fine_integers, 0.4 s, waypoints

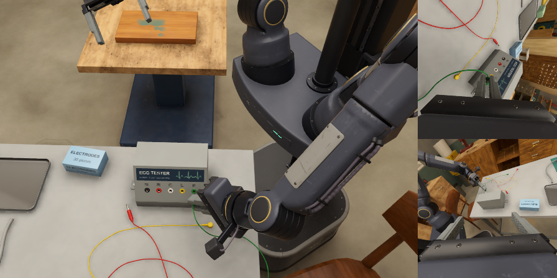R 464 -202 266, 9 85 -52, 89 -31 -35, 110. L 502 175 80, 27 -70 -67, 18 -64 74, 8. Camera 672 493 761, -33 -52 -79, -85 53 0
46423,-20181,26617,-19183,-11045,-7251,11000,50210,17459,7996,22824,3524,2168,783

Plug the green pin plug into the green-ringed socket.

46421,-20183,26618,-19182,-11052,-7262,11000,50071,16761,7551,22756,3598,2275,0
